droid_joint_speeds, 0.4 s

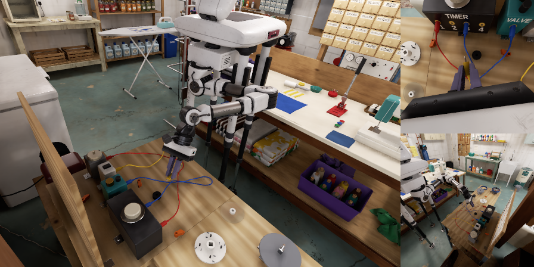R joints -93 99 87 120 100 64 -42, 705 236 104, 50 7 -86, 16 -99 1, 12. Torso joints 615. Base. Camera 1139 639 710, -68 -46 -58, -61 79 9

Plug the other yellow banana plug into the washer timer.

[0.27, -0.16, 0.08, -0.32, -0.19, -0.14, 0.78, 1.00, 0.000, 0.000, 0.000, 0.000]
